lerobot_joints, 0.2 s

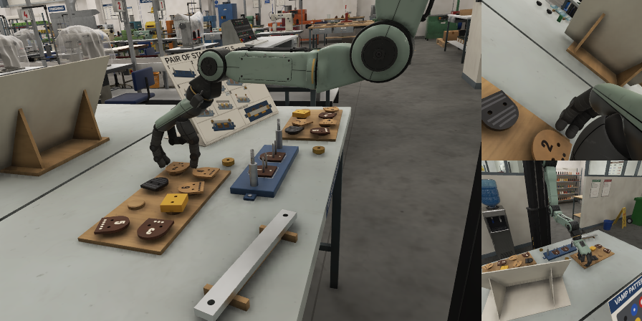R joints 22 9 84 5 -56 -8, 615 -179 37, 0 0 -100, 96 -27 0, 64, tips 19 14 149, 31 98 150, 8 98 150, -13 48 80. Torso joints 829. Base. Camera 370 649 368, 10 -92 -38, -99 -7 -7
{"j1.pos": 21.8, "j2.pos": 8.9, "j3.pos": 83.8, "j4.pos": 4.6, "j5.pos": -55.8, "j6.pos": -7.8, "grip.pos": 56, "thumb_x.pos": 19.5, "thumb_y.pos": 14.5, "thumb_z.pos": 148.7, "index_x.pos": 30.8, "index_y.pos": 97.5, "index_z.pos": 149.8, "middle_x.pos": 8.2, "middle_y.pos": 97.7, "middle_z.pos": 150.0, "ring_x.pos": -13.3, "ring_y.pos": 48.2, "ring_z.pos": 79.7, "t1.pos": 829.5, "forward.pos": 0.0, "left.pos": 0.0, "turn_left.pos": 0.0}

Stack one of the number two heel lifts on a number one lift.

{"j1.pos": 21.8, "j2.pos": 8.9, "j3.pos": 82.6, "j4.pos": 4.6, "j5.pos": -54.5, "j6.pos": -7.9, "grip.pos": 51, "thumb_x.pos": 19.5, "thumb_y.pos": 19.0, "thumb_z.pos": 148.7, "index_x.pos": 30.8, "index_y.pos": 94.0, "index_z.pos": 149.8, "middle_x.pos": 8.2, "middle_y.pos": 93.7, "middle_z.pos": 150.0, "ring_x.pos": -13.2, "ring_y.pos": 48.2, "ring_z.pos": 79.1, "t1.pos": 829.5, "forward.pos": 0.0, "left.pos": 0.0, "turn_left.pos": 0.0}
